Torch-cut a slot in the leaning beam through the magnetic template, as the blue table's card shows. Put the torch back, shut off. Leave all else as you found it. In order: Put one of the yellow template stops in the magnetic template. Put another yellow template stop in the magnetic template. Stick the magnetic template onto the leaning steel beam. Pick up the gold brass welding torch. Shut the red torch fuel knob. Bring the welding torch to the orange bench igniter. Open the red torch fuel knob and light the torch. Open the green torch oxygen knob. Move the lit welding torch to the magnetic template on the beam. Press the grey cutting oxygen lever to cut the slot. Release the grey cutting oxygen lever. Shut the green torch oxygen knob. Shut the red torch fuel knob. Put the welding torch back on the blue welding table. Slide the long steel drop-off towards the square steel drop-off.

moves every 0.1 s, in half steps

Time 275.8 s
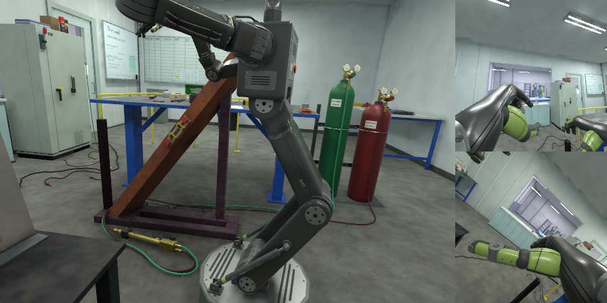C514 R406455563449586505414449505075t615506568i521600626m504593627r489582620l468595606e483484596 L410425520460543581573569500022t515479624i515427625m506456574r490460566l479461560e452454412

R506506501496498499500r499512500 L502512491498500499500t500512500i500488500
R511520495489494496500r499509500l500502499 L500538475493500497500t500515500i500485500
R516532490483492496500r500507501 L497562460491500496500
R517536486480490494500r500505501 L497578451488500494500
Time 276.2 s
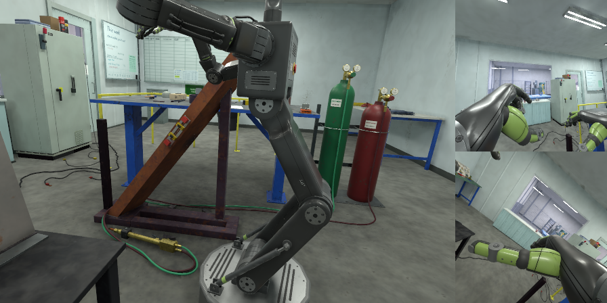C514 R407458562451587499413451506079t615506568i521600626m504600626r488594620l468597606e484488596 L409430516460546579574568498039t515490625i515416626m506456574r490460566l479461560e455458406

R518540488478488495500r500504501 L496586448486500493500i500499500
R518542488478488493500r500503500 L496586448484500493500
R520544487476488493500 L496586448484500493500e549520447
R520546487476486493500 L496586448486500493500e551514453
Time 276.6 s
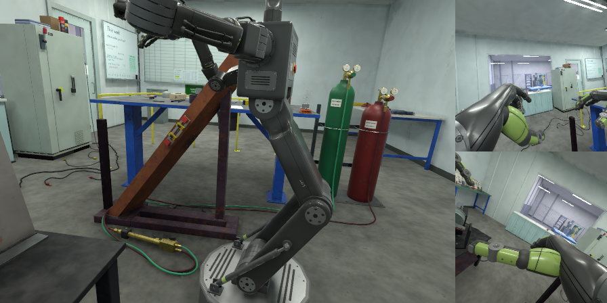C514 R411467558456588481410456506079t615506568i521600626m504600626r488599621l468595607e488498596 L408450504463556574577563491044t515494624i515413625m506456574r490460566l479461560e465464395

R520546487476486493500 L496586448486500493500
R518544488476488493500 L496586448486500493500
R518546488476488493500 L496586448486500493500
R517546486476488493500 L496586448486500493500
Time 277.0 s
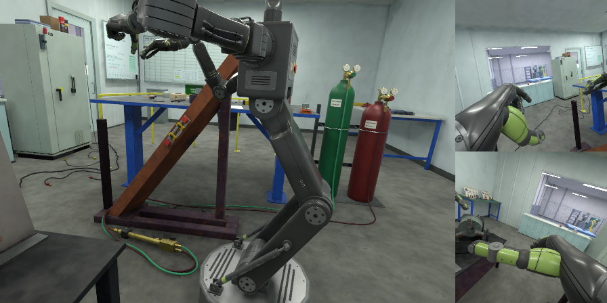C514 R415479554464584459408462504079t615506568i521600626m504600626r488600621l468595607e494509595 L407472490466566567581557484044t515494624i515413625m506456574r490460566l479461560e476468386

R518546488476488493500 L494586448484500493500
R520546487476488493500 L494588448484500493500
R519546485478488493500 L498586449486500493500
R517546486476486493500 L500588449486500493500
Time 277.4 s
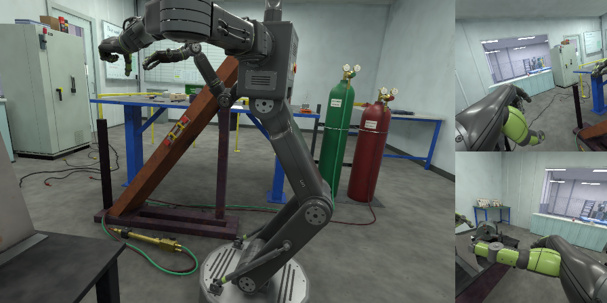C514 R419489550472577442406467502079t615506568i521600626m504600626r488600621l468596607e500519593 L406492478470575559583551478044t515494624i515413625m506456574r490460566l479461560e484469382

R517548486476486493500 L505590450486500493500
R517546486476488493500 L508590453486500493500
R517546486476488495500l499503499 L512590456486498493500
R517546486476488495500 L517592459484500493500
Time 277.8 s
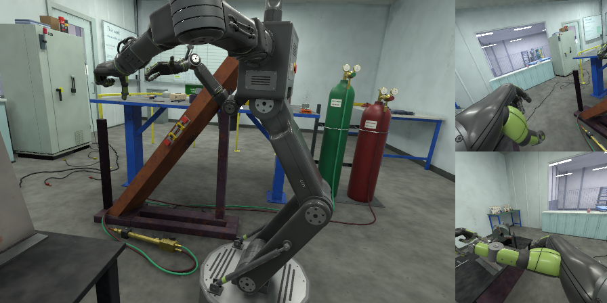C514 R423499546482566427404472498079t615506568i521600626m504600626r488600621l468596606e508527589 L407512467474582551586544474044t515494624i515413625m506456574r490460566l479461560e490470380

R519548485478488493500e532528488 L521592460485500495500
R519546485478488493500e533520501 L524590463486500495500
R517548486476488493500e533520501 L529590466486500493500
R517548486476488493500 L533592468486498493500
